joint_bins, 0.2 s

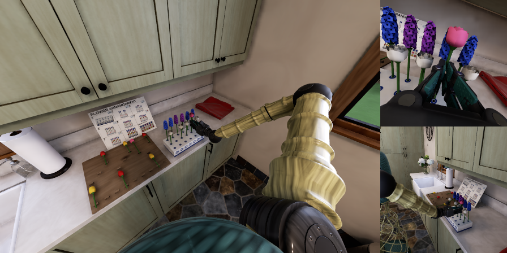R joints 121 69 17 115 -48 48 145, 763 -465 167, 98 13 -13, 13 -99 0, 5. Torso joints 832. Base. Camera 123 -46 770, 65 -41 -64, -53 -85 0

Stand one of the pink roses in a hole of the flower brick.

124 126 130 126 127 130 130 0 128 128 128 128
